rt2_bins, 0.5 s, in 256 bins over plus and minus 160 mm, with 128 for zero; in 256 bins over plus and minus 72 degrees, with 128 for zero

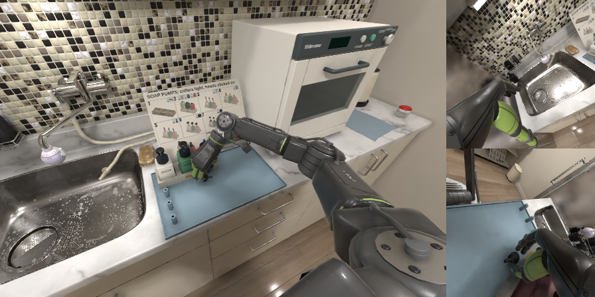R 520 -185 890, 22 6 -97, -36 93 -2, 29, tips 15 24 125, 24 68 126, 6 69 125, -10 40 66, -21 39 59. L 363 422 1268, 0 0 -100, -100 0 0, 96, tips 15 12 123, 21 -106 124, 4 -106 125, -13 -107 122, -28 -104 102. Base. Head -28 41. Camera 96 -39 1406, 66 -35 -66, -47 -88 0

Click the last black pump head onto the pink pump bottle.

0 128 128 120 128 128 128 240 129 140 124 127 122 126 128 123 126 128 128 126 128 128 126 128 128 128 128 128 128 0 128 128 128 128 128 128 128 128 128 128 128 128 128 128 128 128 128 128 128 128
